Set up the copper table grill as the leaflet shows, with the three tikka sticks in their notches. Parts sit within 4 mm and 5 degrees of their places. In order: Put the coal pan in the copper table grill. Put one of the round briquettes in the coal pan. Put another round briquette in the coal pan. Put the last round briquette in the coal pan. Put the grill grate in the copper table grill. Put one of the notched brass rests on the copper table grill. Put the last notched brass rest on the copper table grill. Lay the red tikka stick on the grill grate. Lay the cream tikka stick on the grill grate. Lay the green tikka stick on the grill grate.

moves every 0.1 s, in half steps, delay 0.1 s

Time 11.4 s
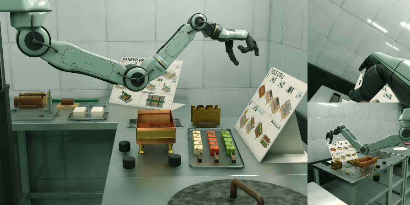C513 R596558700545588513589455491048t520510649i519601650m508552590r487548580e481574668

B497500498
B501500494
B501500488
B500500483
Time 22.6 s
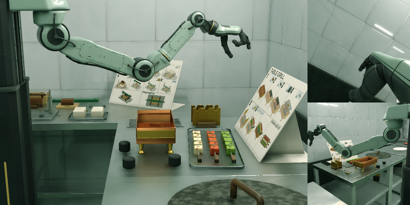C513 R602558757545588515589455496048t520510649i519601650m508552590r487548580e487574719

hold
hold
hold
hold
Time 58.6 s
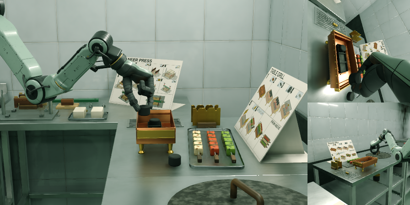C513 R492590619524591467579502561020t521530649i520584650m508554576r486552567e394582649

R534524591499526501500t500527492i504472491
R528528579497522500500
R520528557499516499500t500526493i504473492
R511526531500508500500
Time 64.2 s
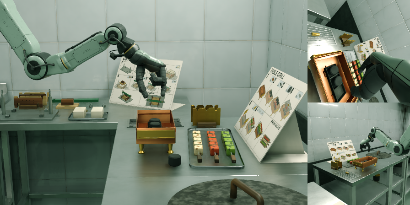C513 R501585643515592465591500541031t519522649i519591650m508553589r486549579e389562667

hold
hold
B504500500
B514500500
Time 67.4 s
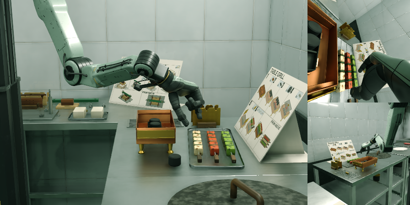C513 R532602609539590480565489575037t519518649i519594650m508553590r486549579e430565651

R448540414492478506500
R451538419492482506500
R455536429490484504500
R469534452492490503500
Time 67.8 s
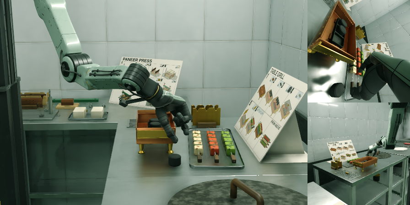C513 R521611591540590481552495585037t519518649i519594650m508553590r486549579e430560639

R482530473494494503500
R493516490
R499504499
hold
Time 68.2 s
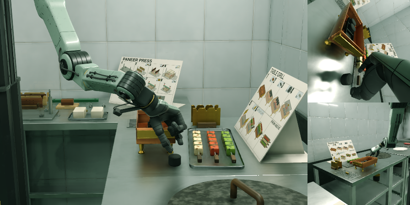C513 R517616586540590480548498588037t519518649i519594650m508553590r486549579e430557635

hold
R499510501
R499522501
R499532501
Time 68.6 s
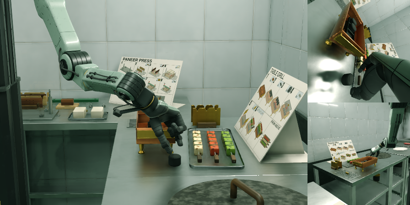C513 R517618586539590480548498588037t519518649i519594650m508553590r486549579e430557635

R499536501
R499532501
R499522501
R499512501
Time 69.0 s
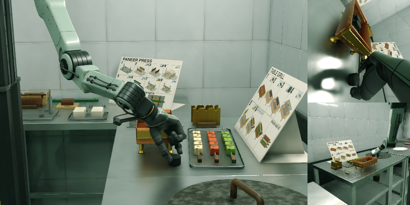C513 R517625586539590480548498588037t519518649i519594650m508553590r486549579e430557634

hold
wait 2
Rt500504500i500496500
Rt500508500i500493500
Rt500511500i500490500
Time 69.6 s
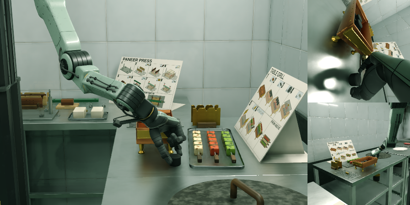C513 R517626586539590480548498588035t519519649i519594650m508553590r486549579e430557634

Rt500511500i500490500
Rt500503499i500495499
Rt501514497i502484496m500500497r500500498
Rt503528492i505471491m500499496r500500496
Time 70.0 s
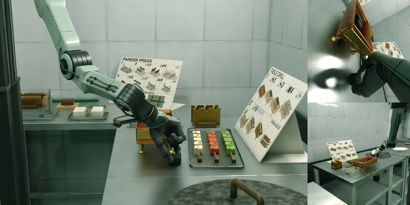C513 R517626586539590480548498588022t519528649i519585650m508553589r486549579e430557634

Rt504537487i506465487
Rm500500496r500500497
Rt504538487i507464487m500500496r500500497
R500494500t504537487i507463486m500500496r500500497
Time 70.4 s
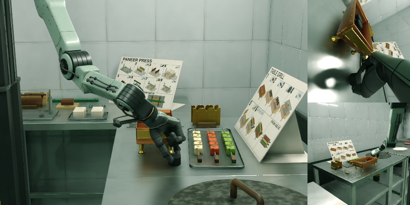C513 R517626586539590480548498588019t520529648i520583649m508552585r486549575e430557634

R497484500t504535488m500500496r500501497
R500472500t513535488i493464485m500500496r500501497
R501458499t513535488i506467488m500500496r500501497
R500458500t509531490i504471490m500501497r500501497
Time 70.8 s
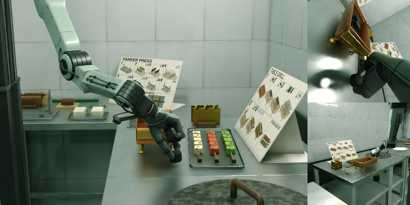C513 R516622586539590480548498588019t517529648i521582650m508552579r486550571e430557635

R500464500t506528492i500473491r500501497
R500478500t504526493i501475493m500501499r500501498
Rt502525493i502477493m500501499r500501499
Rt502524494i503478494
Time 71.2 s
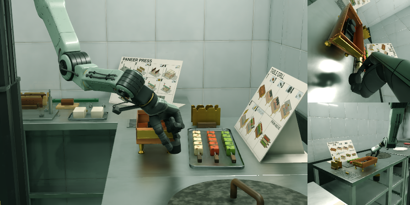C513 R516615586539590480548499588020t522529649i520583650m508553576r486551568e429558635

Rt501523494
Rt501526493i503476493
R500490503500502500500t501527492i504475492
R499474504
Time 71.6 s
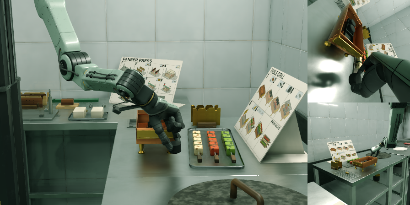C513 R516614586539590480548498587021t522529648i520583650m508554576r486552567e430558635

R494458514500506503500t501528492i504474492
R490450530500512503500t502529491i505473491
R487448541499516501500i505472491
R484454552499520501500t502529491
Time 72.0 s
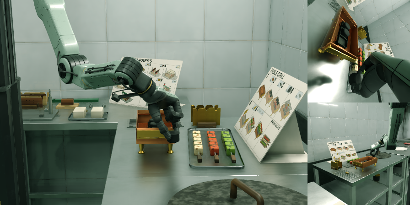C513 R515605590537590477554499584021t522529648i521583650m508554576r486552567e427561639

R482462561500526503500
R477468568500528503500
R474474574500532503500
R474480582501534504500
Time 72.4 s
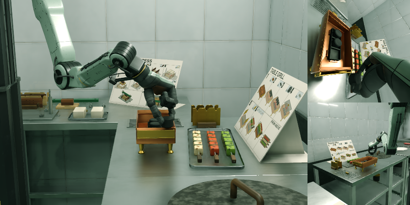C513 R510596604530591469570501571021t522529648i521583650m508554576r486552567e420569652

R474490585501534504500
R473500581500534503500
R474508574500532503500
R480514559500526503500
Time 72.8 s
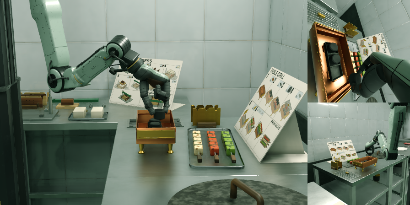C513 R504595621518591463586503550020t522529648i521583650m508554576r486552567e410575669

R487520541500516503500
R494520523501508501500
hold
R499502501
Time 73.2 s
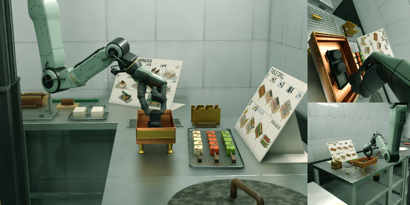C513 R501599629512592462591504540020t522529648i521583650m508554576r486552567e402577676

Rt501528491
hold
R500504500
R499516501499500499500
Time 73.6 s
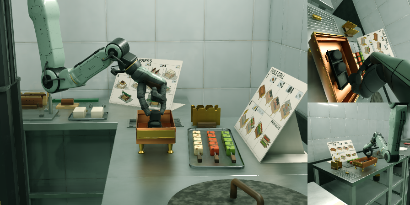C513 R501599629513592462591504540020t521529648i521583650m508554576r486552567e402577676

R497530500
R497542500t502529492
R499546501
R499544501
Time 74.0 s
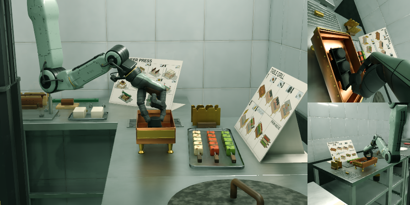C513 R501606629513591462591504540020t520529648i521583650m508554576r486552567e399578678

R500534500
R500526500t502528492i503473492
R500518500
R500508500t502527492i503474492
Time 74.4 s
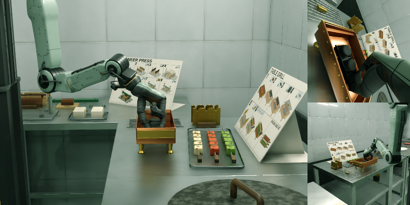C513 R501613629513591462591504540021t520529648i520583650m508554576r486552567e397578679

hold
hold
R500510500
R501514501500500503500
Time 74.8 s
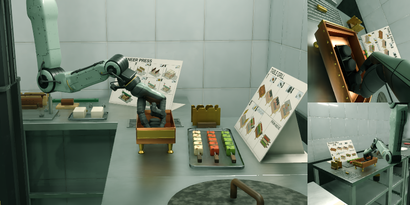C513 R501613630514591462591503540021t520529648i520583650m508554576r486552567e397578680

hold
hold
R499516501500500506500t502529492i504474492
R499518501
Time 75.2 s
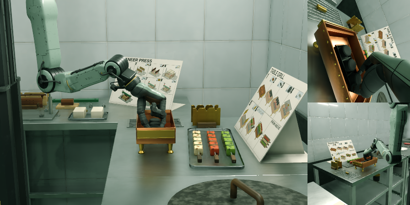C513 R501613630514591461591503540021t520528648i520582650m508554576r486552567e397578680

R499520501
Ri504473492
R499520501501500507500
hold
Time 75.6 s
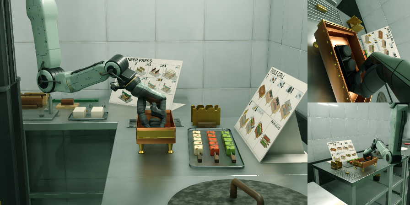C513 R501613630514591461592503540021t520528649i520582649m508554576r486552567e397578680

hold
R499502501
R499484501
R501464501
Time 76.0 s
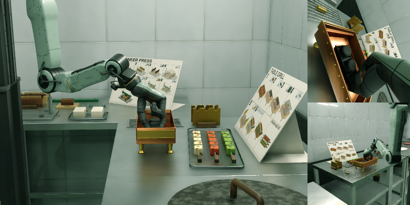C513 R501613630512592462591504540021t520529649i520583650m508554576r486552567e397578679

R501450501t502527492i504473491
R500452500t502526493i504474492
R500462500t502525493i504475492
R501478499
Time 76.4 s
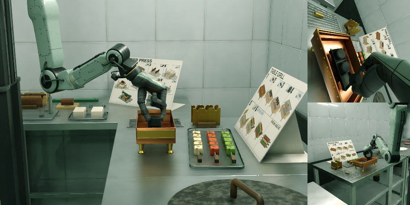C513 R501603630512592462591505540021t519529649i520583650m508554576r486552567e400578678

hold
Rt502526493i504474492
hold
hold
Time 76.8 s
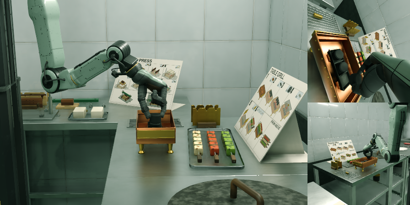C513 R501601630511592462591505540021t519529649i520583650m508554576r486552567e401578677

R497504500501500496500
R499512499501500493500
R497522497501500490500
R496530499503500489500
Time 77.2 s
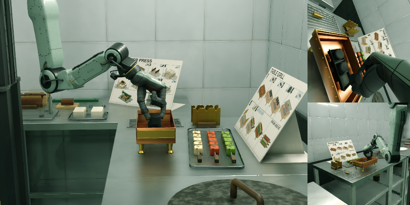C513 R501603630515592463592502540021t519528649i520583650m508554576r486552567e400578678

R497538500
R500540500
R500534500
R500524500
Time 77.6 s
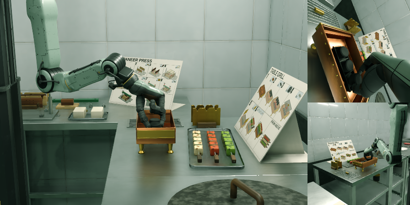C513 R501611630518591464592498540021t519528649i520583650m508554576r486552567e396578680

R500512500
hold
R500502500
R500502500
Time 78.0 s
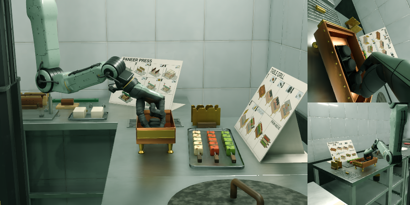C513 R501613629518591464592498540021t519528649i520583650m508554576r486552567e395578681

Rt502520495i503480495
Rt501507499i501493499
Rt500499500i500501500
hold
Ri500501500
Rt500499500
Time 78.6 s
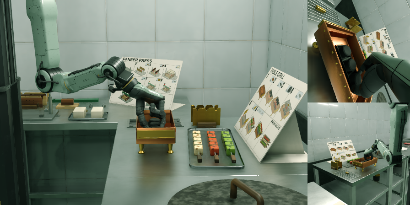C513 R501614629518591464592498540024t519526649i520585650m508554576r486552567e395578681

Rt500497500i500502500
Rt500493500i500507500m500499504r500499503
Rt500495500m500498508r500499506
Rt500498500i500503500m500498509r500499506
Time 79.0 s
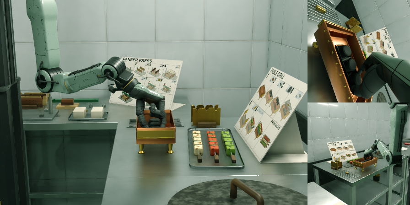C513 R501614629518591463592498540029t519523649i520588650m508554577r486551568e395578681

Rm500500507r500499507
Rm500500506r500499506
Rr500498505
hold
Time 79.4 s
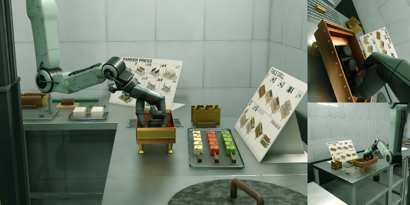C513 R501614629518591463592498540032t519521649i520591650m508552587r486550577e395578681

hold
R500484500
R500466500
R500450500
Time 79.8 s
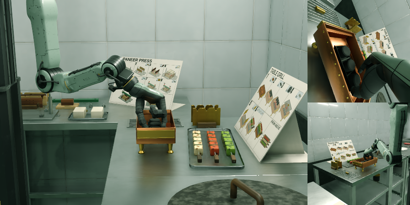C513 R501611629518591463591498540031t519521649i520591650m508552589r486548580e395578681

R500442500
R500450500
R500464500
R501482499
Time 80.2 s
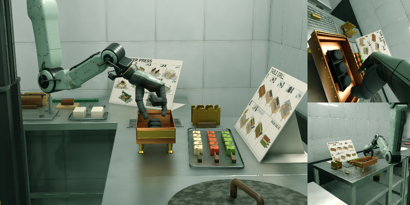C513 R501600630518591463592498540031t519521649i520591650m508552589r486548580e398578679

R500494500
hold
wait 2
Rt500497501i501505501m499500505
Rt500487502i503517502m498502524
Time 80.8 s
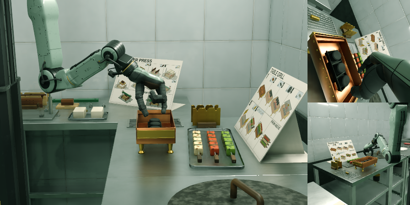C513 R501599630518591463592498540031t519521649i520591650m508552589r486548580e399578678

Rt500475500i506523501m498527549
Rt501473498i506525498m499565551
Rt501480497i506514498m501561531
Ri505509498m502540509
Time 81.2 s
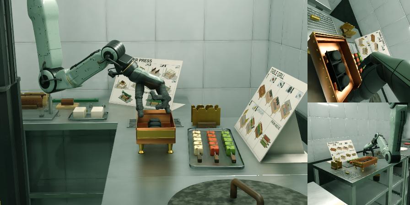C513 R501599630518591463592498540082t519497650i525616651m506581642r486548580e399578678

Rt500496499m502518500
hold
hold
hold
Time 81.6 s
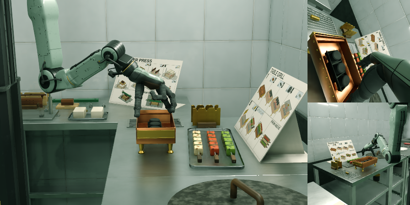C513 R501599630518591463592498540115t520487647i530625649m508624650r486548580e399578678

hold
R500492511501494499500t500502500i500496500m500498500
R499484527503486497500t500505501i500493500m500494500
R496474547504476496500t500508501i500491500m500491500
R494466562506470497500t500509501i501491500m500490500
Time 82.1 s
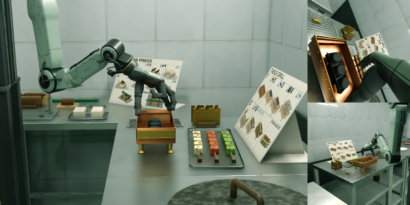C513 R501597632521591465589497545113t520489648i530620650m508623650r486548580e398578678

R496464572507468499500t500510500i501490500m500490500
R499468575508464497500t500510500i500490500m500490500
R499472575508462497500t500511500i500490500m500489500
R497476576508464500500t500511500i500490500m500489500
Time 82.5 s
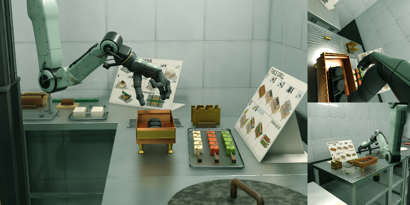C513 R500590648531592475576492565087t520502649i531607650m508609650r486548580e399578678

R497482579508464503500t500511500i500489500m500489500
R499488581508464503500t500510500i500489500m500490500
R500498582508464503500t500510500i500489500m500490500
R500508582508462506500t500509500i500490500m500489500
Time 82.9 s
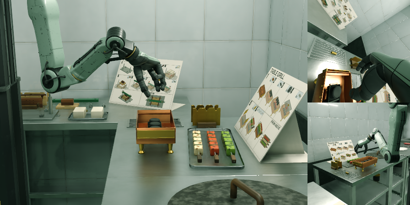C513 R500585666535593489556489582059t520516649i531593650m508595650r486548580e402578678

R500522582507462507500t500509500i500490500m500489500
R501536581506464508500t500510500i500496500m500495500
R501552581503466511500t500508500i500497500m500496500
R501564581500468511500t500503500m500497500
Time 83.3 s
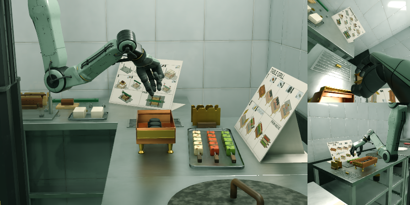C513 R500590684532595502532487594035t520527649i531581650m508583650r486548580e405577678

R501572578497468511500t500501499m500499500
R501574575497470511500t500509498i499495499m500496499r500501498
R501570569499472510500t500502500i499500500m500499500r500501500
R501564561497476508500t500506499i500498500m500497499r500500499
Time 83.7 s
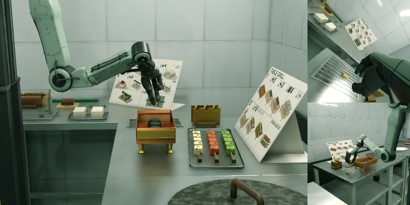C513 R500605701522597507509491599027t520533648i531579649m508580649r486548579e409577680

R500552542497482506500t499497501i501502501m500501501r500500501
R500538523500490503500
R500520508t500496501r500500501
R499506501
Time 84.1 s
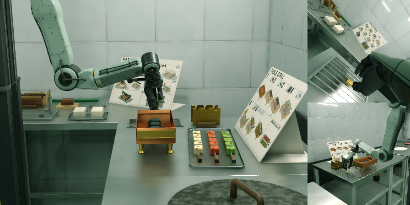C513 R500617711516598507496493600026t519534648i531579650m508579650r486549579e413576682

Rt500499500
hold
R500502500
R501512499
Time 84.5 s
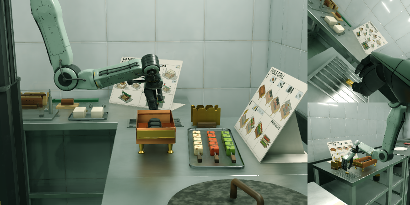C513 R500618711516598508496493600028t519533649i531580650m508579650r486549580e413576682

R501522499
R503532500
R503536500
R501532499
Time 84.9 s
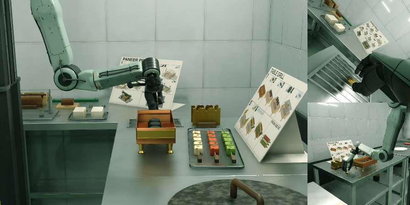C513 R501622711516598508496493600028t519533649i531580650m508579650r486549580e413576682

R500524500
R500514500
hold
hold
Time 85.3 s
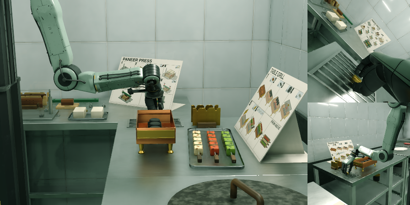C513 R501628711516598508496493600028t519533649i531580650m508579650r486549580e413576682

R499500501499500501500t500502500i500497500m500498500
R497502503t500505500i500494500m500494500
Ri500494500
R499502501t500504500i500494500m500494500
